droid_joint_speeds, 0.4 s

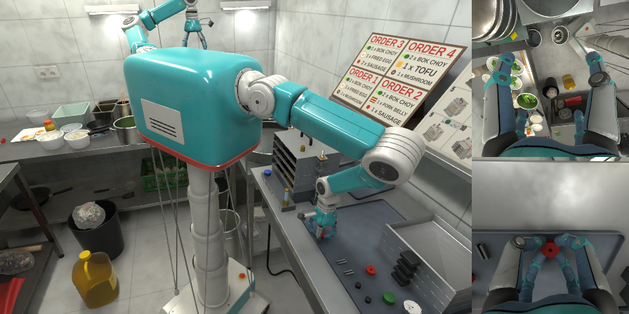R joints -1 82 -63 119 38 -44 48, 148 -438 21, 0 1 -100, 99 17 1, 23, tips 0 -18 122, 18 0 123, 0 18 123, -18 0 123. L joints 84 88 -53 99 -70 112 -54, 396 416 536, 0 0 -100, 0 -100 0, 126, tips 0 73 123, 73 0 123, 0 -73 123, -73 0 123. Torso joints 657. Base. Camera -541 -649 746, 65 56 -52, 65 -76 -2

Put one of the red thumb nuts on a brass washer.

[0.04, 0.22, 0.06, 0.27, 0.13, -0.08, 0.02, 0.94, 0.000, 0.009, -0.004, -0.016, 0.000, -0.010, 0.000, -0.011, -0.007, 0.012, 0.000, -0.007, 0.00, 0.00, 0.00, 0.00, 0.00, 0.00, 0.00, 0.00, 0.000, 0.000, 0.000, 0.000, 0.000, 0.000, 0.000, 0.000, 0.000, 0.000, 0.000, 0.000, 0.000, 0.000, 0.000, 0.000]
